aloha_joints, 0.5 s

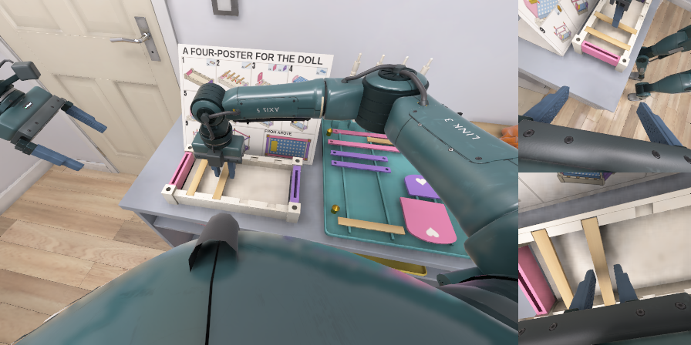R joints 83 9 -95 84 -97 83 93, 450 27 59, 1 0 -100, -30 -95 -1, 30. L joints 94 64 -96 81 -53 82 98, 485 312 172, -6 -57 -82, -99 11 0, 107. Torso joints 391. Base. Head -9 52. Camera 103 -11 492, 61 -10 -79, -16 -99 0
[1.636, 1.113, -1.676, 1.411, -0.930, 1.429, 1.702, 0.98, 1.443, 0.158, -1.659, 1.470, -1.691, 1.445, 1.629, 0.27, 0.391, 0.000, 0.000, 0.000, -0.157, 0.911]

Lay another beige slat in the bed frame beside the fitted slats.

[1.636, 1.113, -1.676, 1.411, -0.930, 1.428, 1.702, 0.98, 1.490, 0.481, -1.672, 1.929, -1.812, 1.366, 1.489, 0.27, 0.391, 0.000, 0.000, 0.000, -0.158, 0.911]
